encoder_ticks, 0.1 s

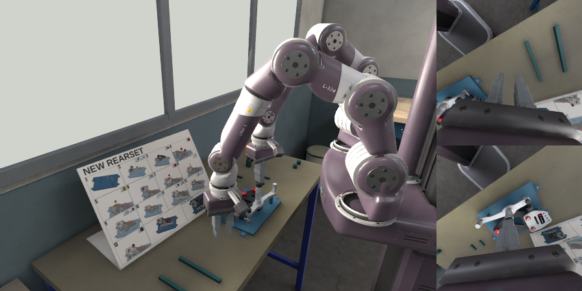R joints -33 10 33 104 0 33 69, 344 -3 153, 0 0 -100, 58 81 0, 0. L joints 6 18 35 103 0 25 -60, 400 227 101, 0 0 -100, 81 59 0, 25. Torso joints 732. Base. Camera 216 825 623, 29 -87 -39, -95 -32 0
1669,2162,2419,3236,2044,2422,2838,0,2121,2249,2445,3214,2051,2332,1361,25,732,0,0,2048

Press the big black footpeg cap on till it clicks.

1667,2167,2422,3234,2044,2416,2839,0,2121,2249,2445,3214,2051,2332,1361,25,732,0,0,2048
